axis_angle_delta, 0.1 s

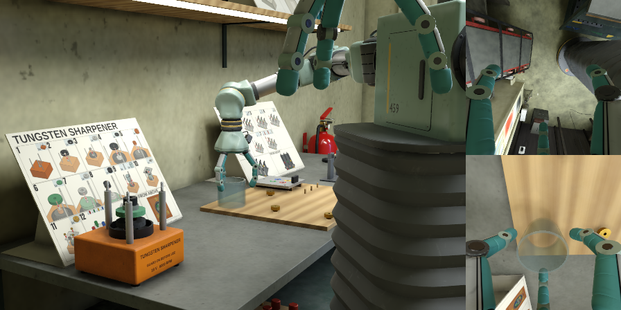R 304 -623 77, 0 0 -100, -32 95 0, 95, tips 0 -56 146, 48 28 146, -48 27 147. L 346 357 387, 0 0 -100, 0 -100 0, 142, tips 0 82 147, 71 -41 147, -71 -41 147. Base. Camera 537 852 397, -16 -97 -16, -99 16 0

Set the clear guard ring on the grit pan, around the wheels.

right position: 0.0 0.0 -1.4; rotation: -0.43 -0.89 -0.13 0.2; gripper: 9.5; thumb: 0.0 0.0 0.0; index: 0.0 0.0 0.0; middle: 0.0 0.1 0.0
